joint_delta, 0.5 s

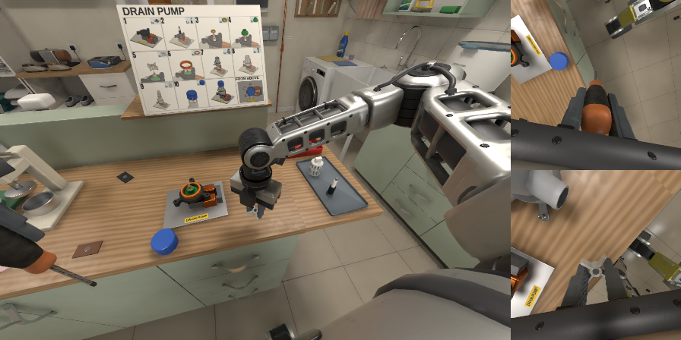R joints 95 37 -109 119 85 -73 131, 358 -116 74, 0 1 -100, -76 -65 -1, 23. L joints 112 60 -79 132 -60 104 125, 279 200 287, -2 -1 -100, -74 67 1, 29. Torso joints 457. Base. Head -20 44. Camera 117 -28 474, 68 -25 -69, -34 -94 0

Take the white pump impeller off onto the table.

R434500456482415548510478 L500500500500500500500471 B500500500 E501500
